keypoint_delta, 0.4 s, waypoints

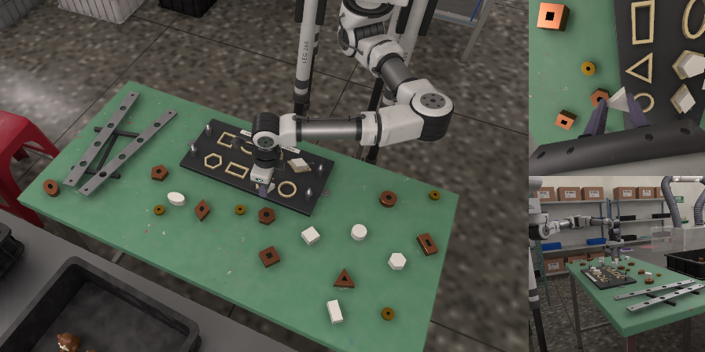R 6 940 635, 0 100 -1, 30 1 95, 34. Base. Camera 1023, 0 81 58, 100 0 0

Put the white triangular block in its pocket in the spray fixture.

R487523561497501513501500490 B500500500
